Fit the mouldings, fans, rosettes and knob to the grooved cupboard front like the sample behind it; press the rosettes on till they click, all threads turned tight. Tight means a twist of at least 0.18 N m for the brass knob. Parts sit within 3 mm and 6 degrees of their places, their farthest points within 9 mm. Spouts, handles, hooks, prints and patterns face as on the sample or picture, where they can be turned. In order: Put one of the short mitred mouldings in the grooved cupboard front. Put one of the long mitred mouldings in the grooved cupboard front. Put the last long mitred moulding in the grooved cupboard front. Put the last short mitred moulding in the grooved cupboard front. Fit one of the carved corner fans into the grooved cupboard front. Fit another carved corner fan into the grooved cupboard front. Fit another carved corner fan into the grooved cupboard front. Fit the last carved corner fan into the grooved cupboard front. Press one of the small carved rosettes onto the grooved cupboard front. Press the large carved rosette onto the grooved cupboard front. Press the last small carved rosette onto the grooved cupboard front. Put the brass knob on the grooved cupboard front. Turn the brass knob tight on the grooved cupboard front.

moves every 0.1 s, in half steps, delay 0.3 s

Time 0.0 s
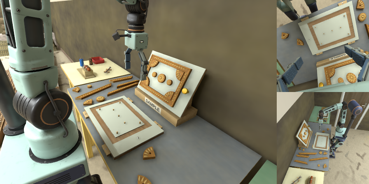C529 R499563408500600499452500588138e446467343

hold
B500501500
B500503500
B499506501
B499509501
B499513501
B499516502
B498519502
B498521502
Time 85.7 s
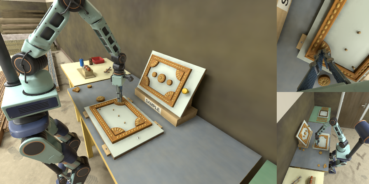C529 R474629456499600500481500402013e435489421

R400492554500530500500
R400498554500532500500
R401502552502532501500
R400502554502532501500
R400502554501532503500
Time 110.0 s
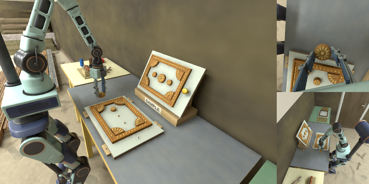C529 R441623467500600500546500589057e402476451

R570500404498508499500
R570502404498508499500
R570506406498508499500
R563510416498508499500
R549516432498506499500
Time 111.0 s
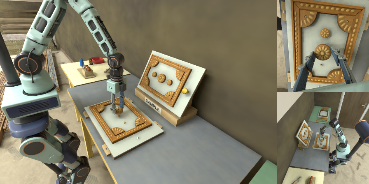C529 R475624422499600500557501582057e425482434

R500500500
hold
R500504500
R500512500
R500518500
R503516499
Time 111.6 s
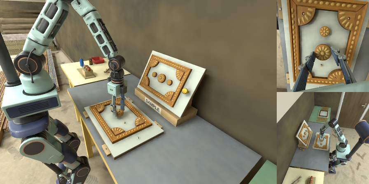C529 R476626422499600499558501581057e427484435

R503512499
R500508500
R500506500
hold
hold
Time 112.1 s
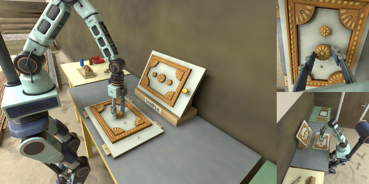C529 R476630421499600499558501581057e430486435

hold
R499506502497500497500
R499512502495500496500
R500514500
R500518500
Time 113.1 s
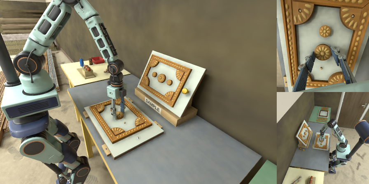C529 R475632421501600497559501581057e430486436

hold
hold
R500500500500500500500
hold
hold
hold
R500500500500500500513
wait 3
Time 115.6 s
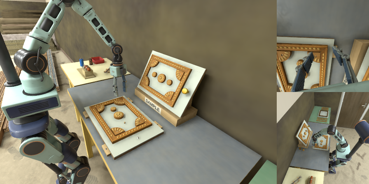C529 R474621471507599492562502578070e412485462

R561504599498502495500
R577502588500504496500
R589504576500504496500
R588508563498502495500
R576512551498502495500
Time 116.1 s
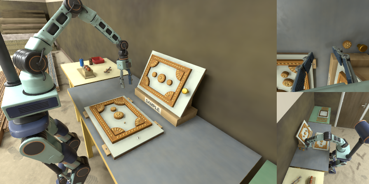C529 R485622501511599488564502577070e411498479

R556516536
R530518517502500496500
R511518505502500496500
R504508502
hold
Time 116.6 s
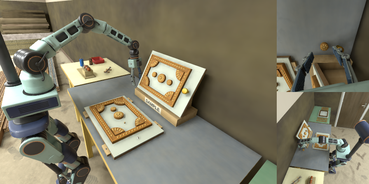C529 R504625515514598486566502575070e423518486

hold
hold
R501518498500500500472
R503534499
R503540499498500499500
R500536500
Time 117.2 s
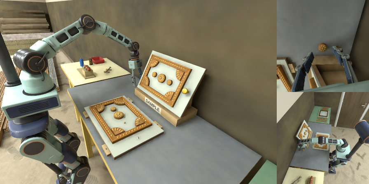C529 R505627515515598486566501575070e424520487

R500526500
R500514500
R500506500
hold
hold
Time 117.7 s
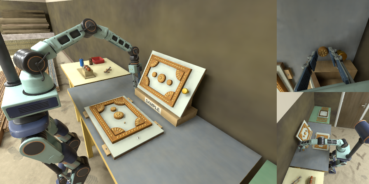C529 R505636515515598485566501575042e426526488

hold
R501500498500500500483
hold
hold
hold
hold
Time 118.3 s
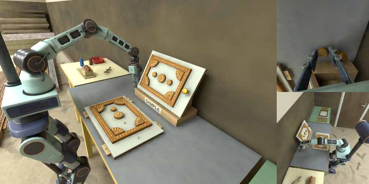C529 R505636515515598485566501575038e426526488

hold
R500488500
R500470500
R491450496
R479434489500502500500
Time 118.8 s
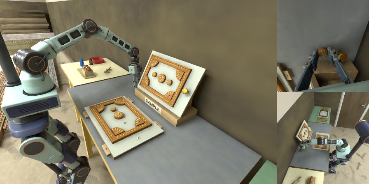C529 R505636515515598485566501575034e426526488

R456438472500504500500
R428454455500506500500
R410476441499506502500
R403490438499506502500
R405500432497508501500
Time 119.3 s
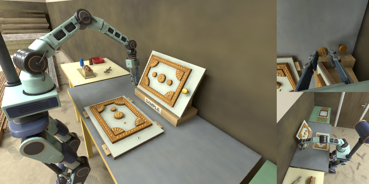C529 R498622511516598486567500574034e420513486

R412502422497508503500
R430502410498508504500
R453502394499508502500
R477502387499506502500
R501502384499506502500
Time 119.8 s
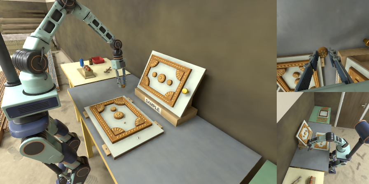C529 R474620492515598485572500570034e403494479

R516500385497508501500
R524500386497508501500
R528500388497506501500
R530500387500506500500
R528500386500508500500
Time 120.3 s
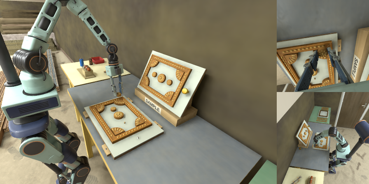C529 R471620461513598484576501565034e405484466

R528500386498508499500
R528502386498506499500
R529504388498506499500
R527508398498506499500
R521516417500506500500
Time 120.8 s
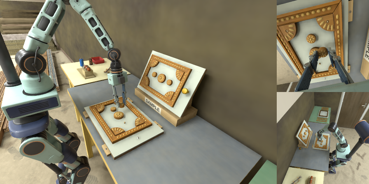C529 R478620432511598483580501560034e416483453

R512520448500504500500
R504522476
R501518494498502499500
hold
hold
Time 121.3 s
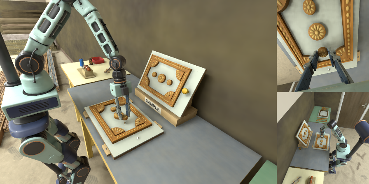C529 R485624408510598483583501556034e427485441

hold
hold
R503510499
R503518499
R503518499
R501512498
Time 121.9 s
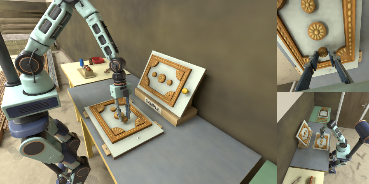C529 R485626408510598482583501555034e428487441

R500510500
R499508502
hold
hold
R500500500
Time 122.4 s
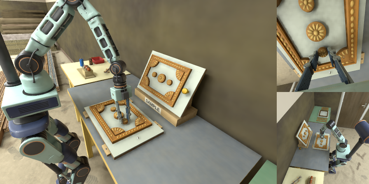C529 R485629407510598482583501555034e431489441

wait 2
R500506500498500499500
R500512500
R500514500498502499500
R499516502
R499518502
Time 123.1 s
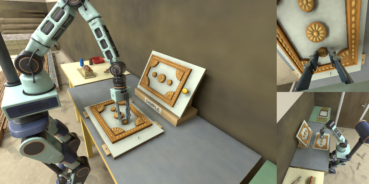C529 R485631407510598482583501555034e432490441

R500516500
R500510500
R500504500
R500502500
hold
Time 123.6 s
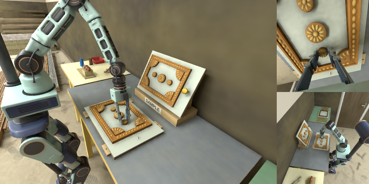C529 R485631407511597481584501554034e432490442

hold
R500502500500500500516
hold
hold
hold
R500488500
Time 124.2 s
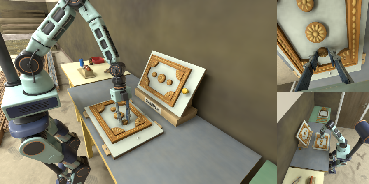C529 R485631407511597481584501554040e432490442

R499470502
R498456519500498500500
R498456549498494499500
R497468582498492499500
R497482606496490498500
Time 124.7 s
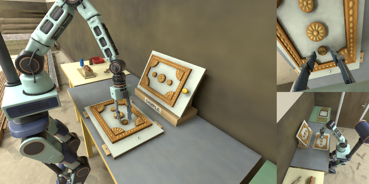C529 R485627408511597481584501554050e430488442

R498492615495488498500
R497498621496486498500
R497502621497486497500
R497502621497486497500
R494502622497486497500
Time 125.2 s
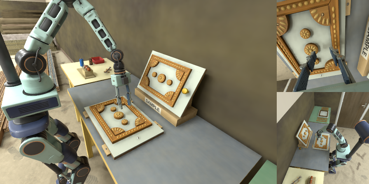C529 R484621433515597479578502562050e418485456

R497500621497486497500
R498500619497486497500
R497500621499486497500
R497502621499488497500
R500502620498488495500
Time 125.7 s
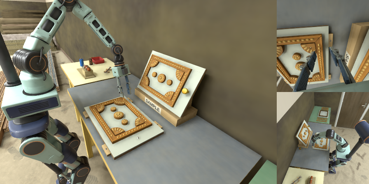C529 R483621466521595478569501572050e408490472

R508502621498486495500
R521500616498486495500
R546500605500486496500
R572502590500484496500
R595502568500486496500
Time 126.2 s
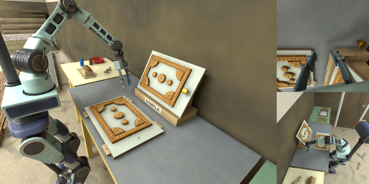C529 R484621499527594478560501580050e401500486

R610504548500486496500
R606506531500486496500
R589508522500488496500
R562512514500492496500
R534516506500494496500
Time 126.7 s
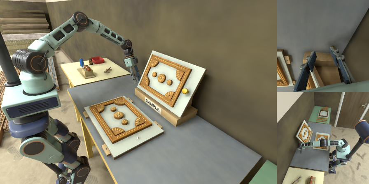C529 R506622520532592480550501587050e413517492

R514514502
hold
R501502498
hold
hold
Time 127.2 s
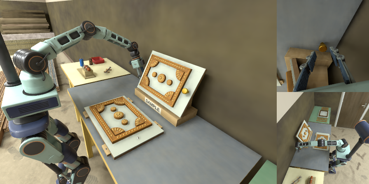C529 R517626523536591481544501590050e423529492

R503514499
R504526500
R504532500
R504528502
R499522502
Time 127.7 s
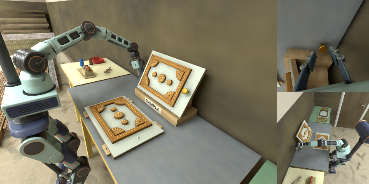C529 R517628522536591481544501590050e423529492

R499512502
hold
hold
hold
R500500500500498500471
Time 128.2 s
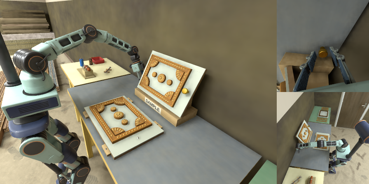C529 R518633523536591481544501590050e424534492

hold
hold
R500500500
hold
hold
hold
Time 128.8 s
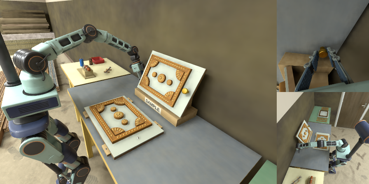C529 R518633523536591482544501590032e424534492

hold
R500490500
R500470500
R491446496501496498500
R477430488500484500500
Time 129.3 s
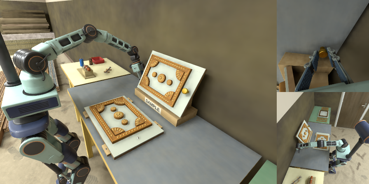C529 R518633523536591482544501590032e424533492

R457434474498472499500
R434456460498464499500
R415476450500458500500
R401488441499454502500
R396498434497452503500
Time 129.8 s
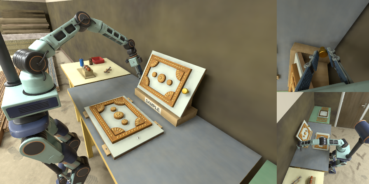C529 R511619519540591488529500596032e417517490

R400504430497450503500
R407504422498450504500
R425504406498450504500
R448504401499454502500
R475502417499464502500
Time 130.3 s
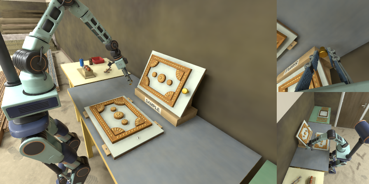C529 R485616502541591507483500599032e404489473

R497502433497472501500
R507502440497476501500
R507502440499478502500
R510500443499478502500
R515500446499478502500
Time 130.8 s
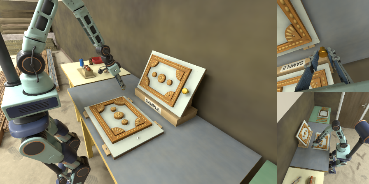C529 R476617480536591520449501586032e410477445

R518502444500478500500
R518500444500478500500
R517502437500474500500e518520399
R521500428500470500500e513524392
R523500423500468500500e507530389
